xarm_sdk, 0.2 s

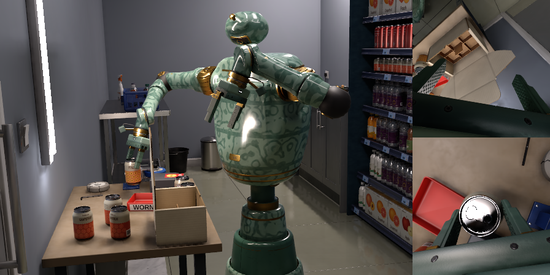R 352 -412 946, 36 -2 -93, -3 -100 1, 64. L 408 225 1193, 34 -24 -91, 93 21 30, 110. Base. Camera 1394 1368 1417, -62 -76 -18, -77 64 -4
right.set_servo_cartesian([351.8, -412.1, 945.6, 179.6, -21.0, -1.6])
right.set_gripper_position(491)
left.set_servo_cartesian([407.7, 225.4, 1193.3, 162.0, 17.1, 97.3])
left.set_gripper_position(850)
base.move(0.0, 0.0, 0.0)

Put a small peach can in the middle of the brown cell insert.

right.set_servo_cartesian([354.4, -383.6, 990.4, 179.9, -17.9, -2.2])
right.set_gripper_position(412)
left.set_servo_cartesian([407.9, 225.8, 1193.0, 162.0, 17.1, 97.3])
base.move(0.1, 0.0, 0.0)
